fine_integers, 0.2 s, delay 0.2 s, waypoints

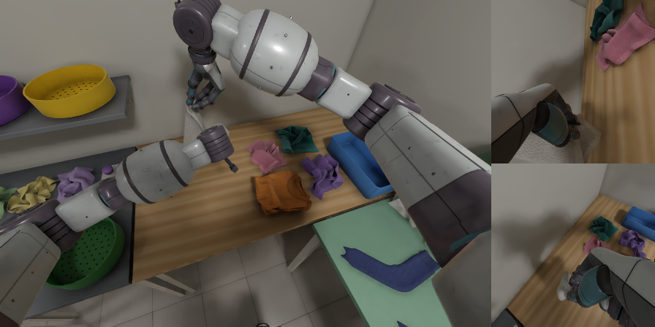R 710 90 344, 5 64 -76, 37 -72 -58, 0, tips 22 51 154, 30 68 156, 6 62 155. L 710 78 144, 37 56 -74, -86 51 -5, 0, tips 21 -47 154, 30 -63 155, 5 -61 154. Base. Head -7 51. Camera 156 -9 694, 62 -8 -78, -12 -99 0
71022,9026,34445,-24160,-4370,-2311,0,2164,5058,15385,2970,6812,15560,590,6179,15466,70986,7788,14393,-12382,21167,4152,0,2068,-4679,15390,3048,-6329,15514,487,-6074,15412,0,0,0,-1217,8939

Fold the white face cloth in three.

71022,9026,34445,-24290,-5039,-2275,0,2600,8807,13587,2843,4182,14310,741,4891,14796,70391,7860,14393,-12422,21348,3889,0,2646,-8438,13655,2809,-3698,14263,680,-4974,14818,-35,39,1,-1220,8939
